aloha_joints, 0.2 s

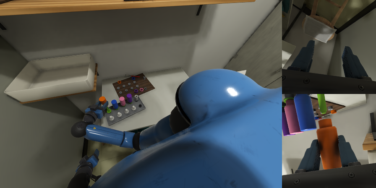R joints -46 17 102 -72 -105 64, 521 -59 960, 61 -70 -38, 76 66 0, 38. L joints -12 -38 140 0 -67 14, 326 163 796, 56 -12 -82, 1 99 -14, 58. Torso joints 594. Base. Head -38 52. Camera 89 -46 1512, 48 -38 -79, -62 -78 0
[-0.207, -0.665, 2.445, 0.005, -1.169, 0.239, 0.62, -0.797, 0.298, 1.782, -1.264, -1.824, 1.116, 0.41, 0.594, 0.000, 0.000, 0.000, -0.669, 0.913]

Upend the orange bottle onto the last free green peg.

[-0.207, -0.664, 2.444, 0.005, -1.169, 0.240, 0.62, -0.793, 0.289, 1.737, -1.245, -1.815, 1.170, 0.33, 0.594, 0.000, 0.000, 0.000, -0.668, 0.913]
